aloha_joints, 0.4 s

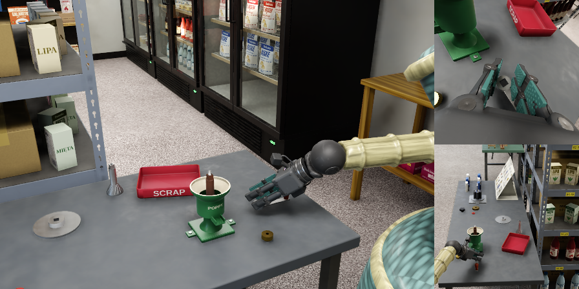R joints 99 71 81 132 -119 -46 -138, 686 -203 50, 65 41 -64, 54 -84 0, 28. Torso joints 441. Camera -78 490 664, 74 -54 -41, -59 -80 -1
[1.732, 1.235, 1.415, 2.310, -2.079, -0.801, -2.403, 0.25, 0.441]

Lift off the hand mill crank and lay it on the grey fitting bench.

[1.726, 1.232, 1.406, 2.310, -2.094, -0.800, -2.396, 0.17, 0.441]
